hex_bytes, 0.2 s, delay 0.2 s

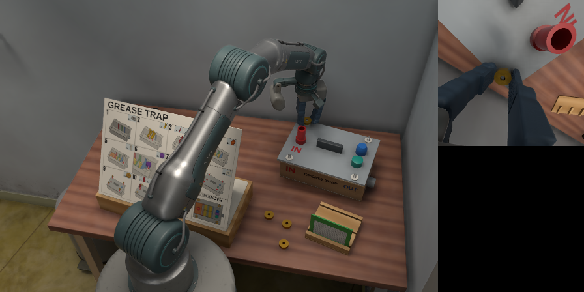R 212 1061 1123, 0 100 1, -99 0 -14, 27. Base. Camera 1197, -4 72 69, 100 6 0

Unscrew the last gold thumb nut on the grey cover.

84B7F58028037F927EBDB800800800
